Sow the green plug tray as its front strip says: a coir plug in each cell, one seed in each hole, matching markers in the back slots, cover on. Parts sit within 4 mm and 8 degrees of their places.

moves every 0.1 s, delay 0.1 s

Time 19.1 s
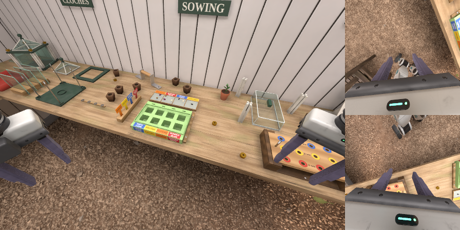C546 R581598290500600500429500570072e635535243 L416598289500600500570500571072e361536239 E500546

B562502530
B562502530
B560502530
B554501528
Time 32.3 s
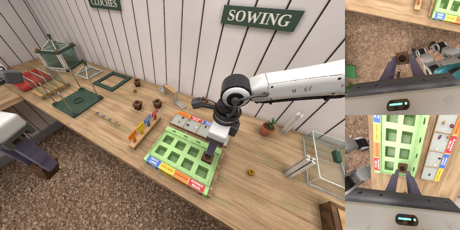C546 R536614317500600500551500586027e604521288 L416590289500600500598500481043e362534239 E500546

R550479491501516502508e544496458
R558492489501519502500
R559498489501520502503
R560501490502519501500
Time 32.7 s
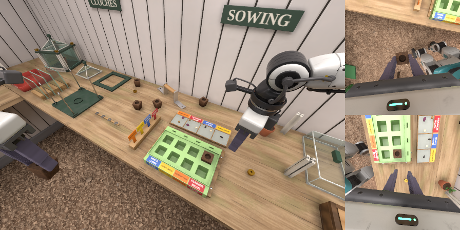C546 R557605313497600503570500571038e623523267 L416590289500600500598500481043e362534239 E500546

R561501490502519501504
R561501489502520501500
R561501489502520501503
R561500490502520500500
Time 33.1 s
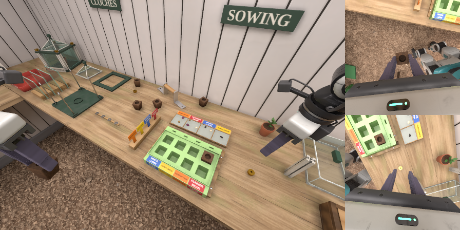C546 R583605308495600508588501548045e635536242 L416590289500600500598500481043e362534238 E500546

R561500490502520500504
R562500490502519499500
R563501490502519499504e498527464
R562501490502520499500e496526471
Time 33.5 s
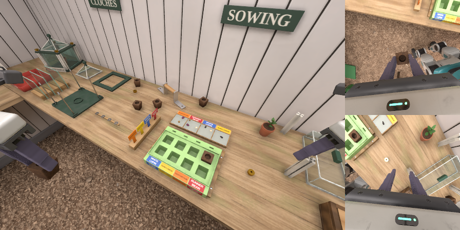C546 R606605304496599512597501524049e636545227 L416590289500600500598500481043e362534239 E500546

R562500490503520499503
R563500490503520499500
R563500490502520499504
R563500490502520498500e497507491
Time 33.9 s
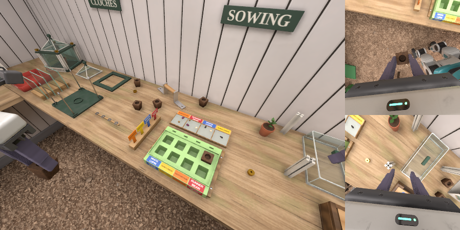C546 R633605300500599517600501494056e634555215 L416590289500600500598500481043e362534239 E500546

R563500490502520498503e498507496
R563499489503520498500
R563499489503520497504
R563499489502520497500e502495506
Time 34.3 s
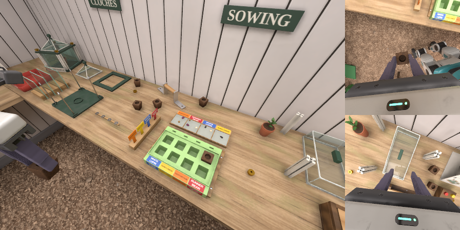C546 R663605294507598520592501462067e634556212 L416590289500600500598500481043e362534239 E500546

R563499490502519497503e503494511
R562502491502519497500e503492513
R559507491502518497500
R547520493502515497500
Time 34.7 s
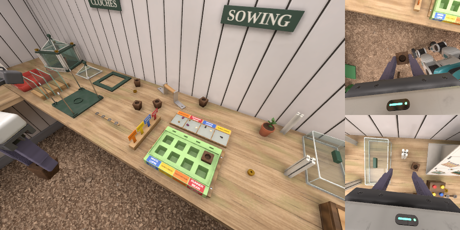C546 R689606290514597520578501437070e635553218 L416590289500600500598500481043e362534239 E500546

R533533495501510497500
R519539497500505497500
R508538500
R502530501
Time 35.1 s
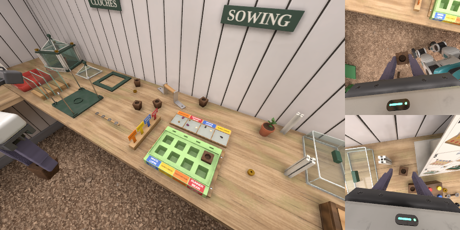C546 R701621287519596519569500428070e636550222 L416590289500600500598500481043e362534239 E500546

R501520501e502493505
R501510501
hold
hold
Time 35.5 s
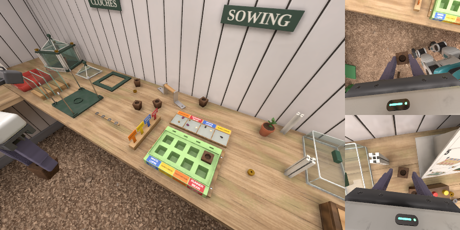C546 R702628288520596519569500428070e636548223 L416590289500600500598500481043e362534239 E500546

hold
hold
R501504499500501500497
R501509499
R502514499
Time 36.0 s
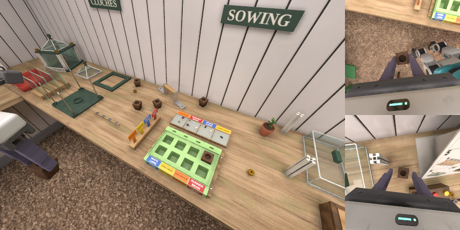C546 R702629288520596519569500427070e636548223 L416590289500600500598500481043e362534239 E500546

R503517498500500500496
R502514499e502493509
R501509500
hold
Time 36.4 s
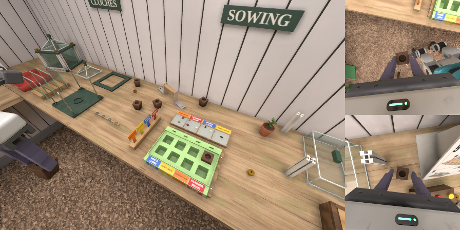C546 R703635287520596519568500427064e636546226 L416590289500600500598500481043e362534239 E500546

R500501500
hold
R500500500500500500476
hold
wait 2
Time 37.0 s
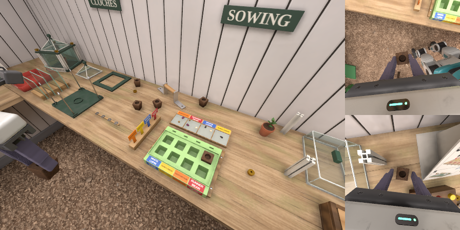C546 R703636287520596519568500427064e636546227 L416590289500600500598500481043e362534239 E500546

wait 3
R500500500500500500495
hold
hold
R499494500
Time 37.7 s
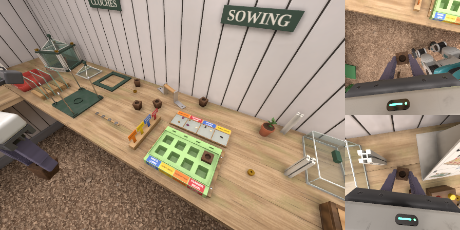C546 R703636287520596519568500427043e636546227 L416590289500600500598500481043e362534239 E500546

R499486500
R499469500
R500453500
R500443499
